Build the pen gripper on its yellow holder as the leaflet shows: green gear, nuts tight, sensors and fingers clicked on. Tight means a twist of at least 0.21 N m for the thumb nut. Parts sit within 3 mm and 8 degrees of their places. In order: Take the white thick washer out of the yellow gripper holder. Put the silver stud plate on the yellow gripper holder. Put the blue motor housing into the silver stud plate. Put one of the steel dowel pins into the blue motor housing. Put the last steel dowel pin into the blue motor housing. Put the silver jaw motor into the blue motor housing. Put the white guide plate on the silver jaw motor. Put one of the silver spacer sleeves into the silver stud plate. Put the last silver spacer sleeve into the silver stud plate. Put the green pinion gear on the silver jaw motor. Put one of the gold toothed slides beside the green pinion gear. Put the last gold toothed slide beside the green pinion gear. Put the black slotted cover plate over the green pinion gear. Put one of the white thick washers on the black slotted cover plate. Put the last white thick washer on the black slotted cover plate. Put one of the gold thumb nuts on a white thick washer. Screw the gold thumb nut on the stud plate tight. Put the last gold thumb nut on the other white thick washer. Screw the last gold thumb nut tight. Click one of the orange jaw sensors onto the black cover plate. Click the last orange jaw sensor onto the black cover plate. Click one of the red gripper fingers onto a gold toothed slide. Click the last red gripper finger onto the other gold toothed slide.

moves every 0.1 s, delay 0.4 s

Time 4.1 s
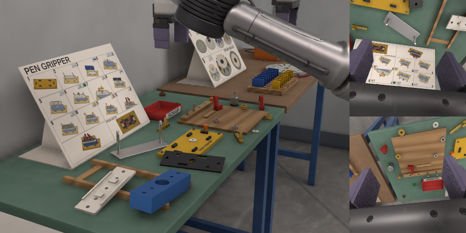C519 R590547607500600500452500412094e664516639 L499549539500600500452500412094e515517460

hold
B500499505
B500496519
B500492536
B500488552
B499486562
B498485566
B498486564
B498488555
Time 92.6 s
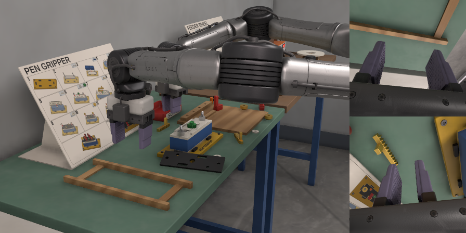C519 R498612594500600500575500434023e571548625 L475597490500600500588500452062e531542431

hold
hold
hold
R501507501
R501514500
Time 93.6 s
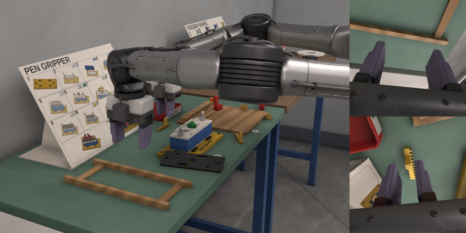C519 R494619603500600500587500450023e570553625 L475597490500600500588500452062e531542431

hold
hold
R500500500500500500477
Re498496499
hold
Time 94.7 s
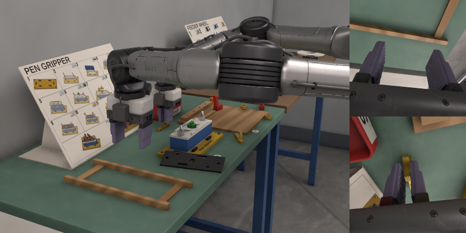C519 R494624603500600500587500450008e570555624 L475597490500600500588500452062e531542431

R500491500
R501483498
R505478491
R509476481500499500500
R516476469
R521477459
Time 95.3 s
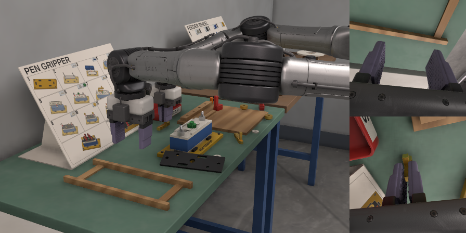C519 R494621603500600500587500450007e570554625 L475597490500600500588500452062e531542431

R524477454e500481498
R524477453500499499500e498479494
R523477454
R522480457
R516490468
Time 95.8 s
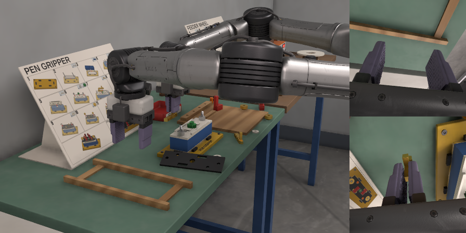C519 R501610589499600500587501451007e572548627 L475597490500600500588500452062e531542431

R510501480
R505504491
hold
hold
hold
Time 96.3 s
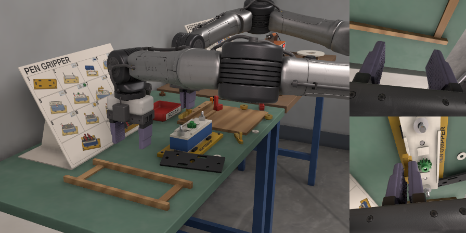C519 R511601568500600500587500452007e570540623 L475597490500600500588500452062e531542431

R499503500
R499507500
R498509500500499500500
R498508500
R499507500
R500505500
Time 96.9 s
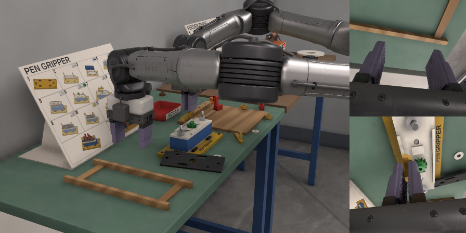C519 R512602567500600500587500451007e570540623 L475597490500600500588500452062e531542431

R501504500
hold
R501502500
R501502500
R500504500
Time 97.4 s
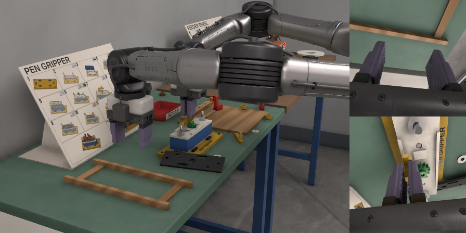C519 R511606567500600500588500452007e569543622 L475597490500600500588500452062e531542431

R500504500
R500503500
hold
hold
R500501500500500500510
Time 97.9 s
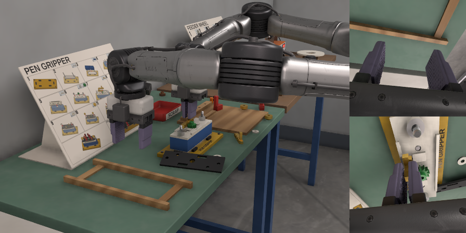C519 R512608567500600500588500452007e569543622 L475597490500600500588500452062e531542431

R500501500500500500507
hold
hold
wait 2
R500495500e500494499
R500486500e501489499
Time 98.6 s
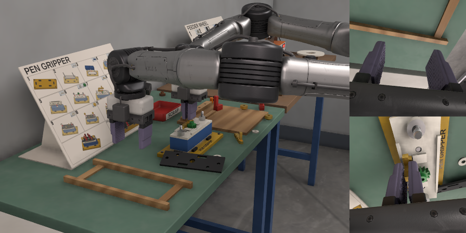C519 R512609567500600500588500452009e569544622 L475597490500600500588500452062e531542431

R503478500500499500500
R509475500500496500500
R520483501500491500500
R532498502500486500500
R541510502500483500508e517501520
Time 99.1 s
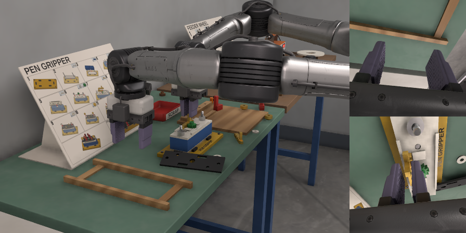C519 R512605567500600500588500452014e569542622 L475597490500600500588500452062e531542431

R544514502500482500500e518502520
R544513502500481500500e517504518
R544513502500481499500e517506518
R542514502500482499500e515506515
R540515502500483500500e514507513
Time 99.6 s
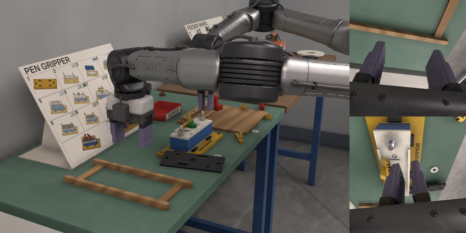C519 R529603568499600500597501476014e577539631 L475597490500600500588500452062e531542431

R531517501500487500500
R518519500500492499500
R506516500
R501508500500499500500
hold
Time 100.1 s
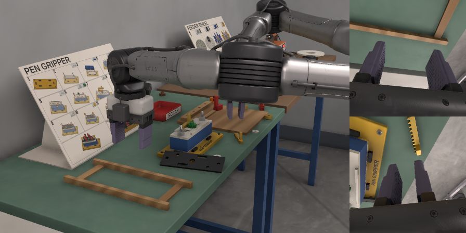C519 R548610568499600500600501505022e584541638 L475597490500600500588500452062e531542431

hold
hold
R499506500
R500514500500501500500
R501519500
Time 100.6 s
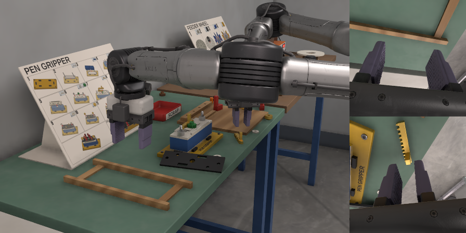C519 R551615568500600500600500509022e585545639 L475597490500600500588500452062e531542431

R500519500
R500515500
R500509500
R500504500
hold
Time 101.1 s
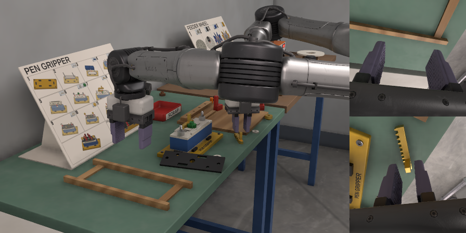C519 R551621568500600500600500509022e584548639 L475597490500600500588500452062e531542431

hold
R500500500500500500478
hold
hold
hold
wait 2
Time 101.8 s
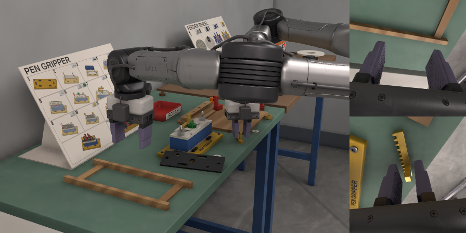C519 R551624568500600500600500508022e583550638 L475597490500600500588500452062e531542431

R500498500
R500492500
R498484500e502488501
R493479498500503500500e498485496
R486478494500507500500
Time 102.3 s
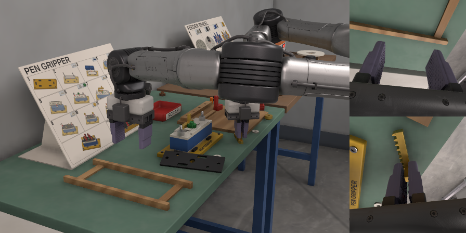C519 R551624568500600500600500508007e583550638 L475597490500600500588500452062e531542431

R475478489500511500500
R467479485500515500500
R462478483500518500500
R460478483500518500500
R460478483500518500500
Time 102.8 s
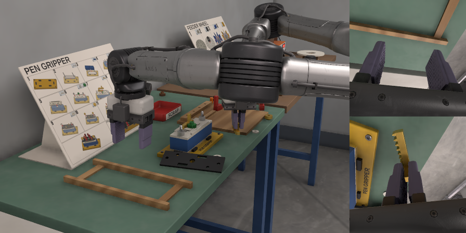C519 R547615567500600500600500502007e583545637 L475597490500600500588500452062e531542431

R461479483500518500500e481488474
R463480484500518501500
R466484486500516501500
R478498491500510500500
R489510495500505500500
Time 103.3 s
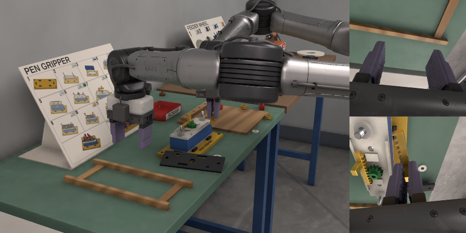C519 R527604558501600500596499470007e573541626 L475597490500600500588500452062e531542431

R497511499
hold
hold
R500500500
hold
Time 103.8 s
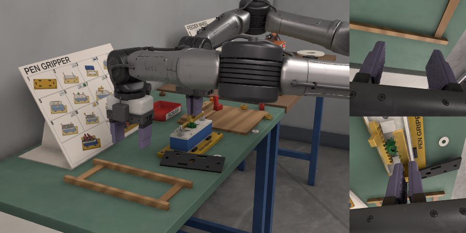C519 R515602553501600500588499452007e565539616 L475597490500600500588500452062e531542431

R500504499
R500507499
R501508500
R501508500500501500500
R501507500
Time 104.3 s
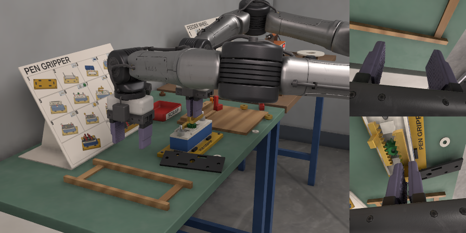C519 R515602553500600500588500452007e565540616 L475597490500600500588500452062e531542431

R500505500
R499503500
R499502501
R499502501
R499502500
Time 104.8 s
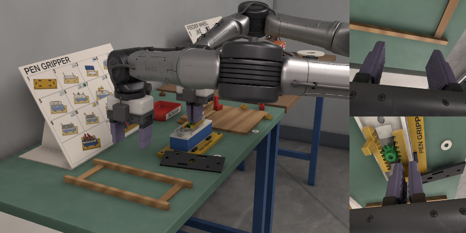C519 R515606553500600500587500451007e565542616 L475597490500600500588500452062e531542431

R499504500
R500504500
R501503500
hold
hold
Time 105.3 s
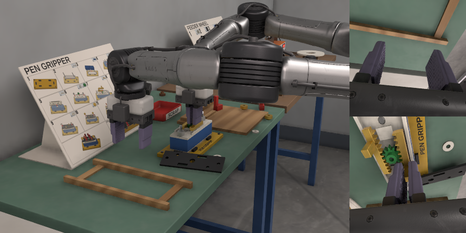C519 R515608553500600500587500451007e564543615 L475597490500600500588500452062e531542431

R500501500500500500510
R500501500500500500507
hold
hold
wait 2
R500495500e501494500 L502501502500502500500
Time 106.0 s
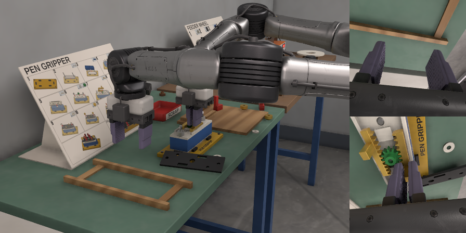C519 R515609553500600500587500451009e564543615 L475597490500600500588500452062e531542431

R500487500e502489500 L505503506501506499500
R502480504 L511507511503512499500
R506478511 L517511517504519499500e500505498
R513482523 L525515524505526500500e500505498
R519490536 L531519530507533500500e498510501
R523497545500500500516 L535522534508538501500e498515501
